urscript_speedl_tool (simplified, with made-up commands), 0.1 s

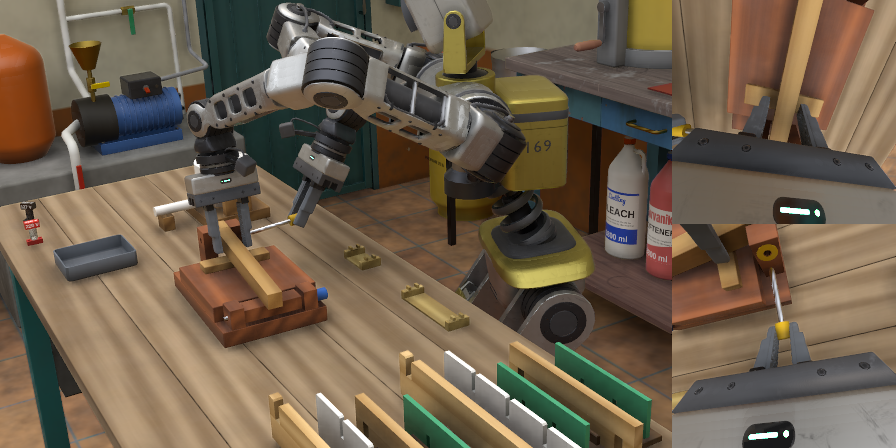R -106 650 1651, -47 85 -22, -42 0 91, 17. L -210 642 1534, 9 98 -17, -91 1 -42, 40. Base. Camera 1572, -2 37 93, 100 6 0

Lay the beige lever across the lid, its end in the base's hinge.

right: speedl(in_tool([0.000, 0.000, 0.000, 0.00, 0.00, 0.00]), a=5)
right: rq_move(254)
left: speedl(in_tool([0.010, 0.009, -0.061, 0.00, 0.00, 0.00]), a=5)
left: rq_move(163)
set_base([0.000, 0.000, 0.00])
